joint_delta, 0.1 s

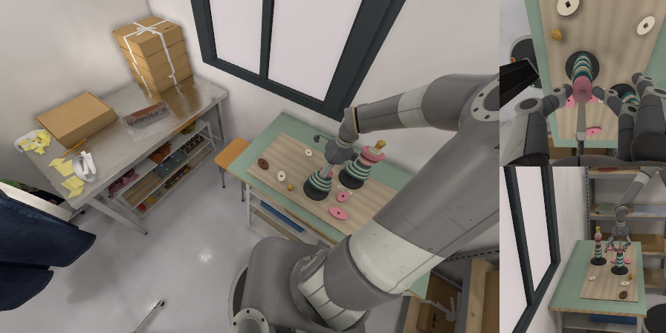R joints 40 25 36 120 -34 48 25, 509 -67 187, 0 0 -100, 89 -46 0, 34, tips 0 -31 176, 30 95 176, 0 27 177, -30 95 176. Torso joints 852. Base. Camera 10 171 869, 55 11 -83, 19 -98 0

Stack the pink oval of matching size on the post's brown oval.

R498502497502499494505486t500502499m500497499r500499500 B500500500
